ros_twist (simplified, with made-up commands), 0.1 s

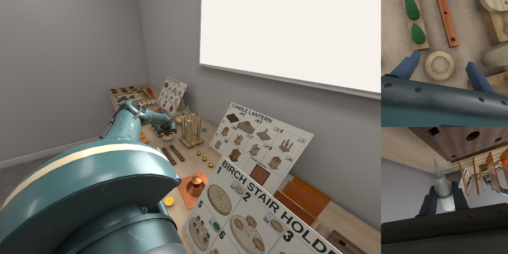R 595 -107 123, 21 83 -52, -97 25 0, 29. L 382 833 53, 28 58 -77, 91 -43 1, 92. Base. Head 57 30. Camera 78 76 559, 47 73 -50, 84 -54 0

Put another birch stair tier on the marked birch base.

right_twist: {linear: {x: 0.000, y: 0.000, z: 0.000}, angular: {x: 0.00, y: 0.00, z: 0.00}}
right_gripper: {position: 0.000}
left_twist: {linear: {x: -0.023, y: 0.004, z: -0.102}, angular: {x: 0.00, y: 0.00, z: 0.00}}
left_gripper: {position: 0.092}
cmd_vel: {linear: {x: 0.000, y: 0.000}, angular: {z: 0.00}}
head: {pan: 0.00, tilt: 0.00}
